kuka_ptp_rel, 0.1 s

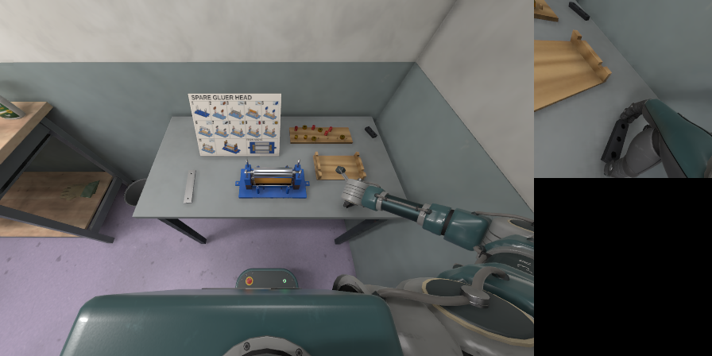R joints 37 63 -80 101 23 -79 128, 418 -380 24, 0 0 -100, 34 -94 0, 76, tips 15 4 126, 23 94 126, 6 95 125, -10 40 65, -22 39 59. Torso joints 830. Base. Head 0 60. Camera 120 -6 734, 50 0 -86, 0 -100 0

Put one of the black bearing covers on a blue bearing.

PTP_REL {A1 -0.11, A2 -0.14, A3 -0.01, A4 -0.19, A5 -0.11, A6 0.09, A7 0.07}
GRIP(68.6)
SET_index({index_x 0.1, index_y -1.4, index_z -0.6})
